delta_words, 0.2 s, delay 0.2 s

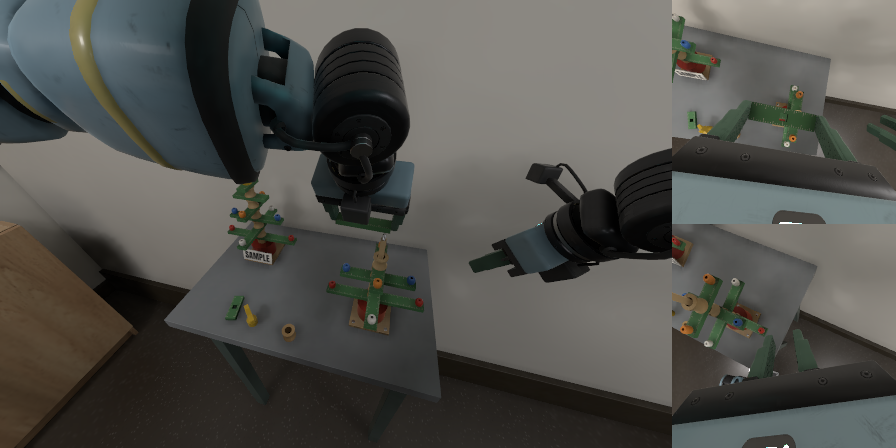R 252 283 256, -20 87 46, 92 0 39, 26. L 45 215 290, 13 87 48, 96 0 -28, 89. Base. Head 0 38. Camera 1298, 0 62 79, 100 0 0

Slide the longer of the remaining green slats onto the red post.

R right 0 tipaway 0 L right 38 down 9 near 4 ccw 2 close 10
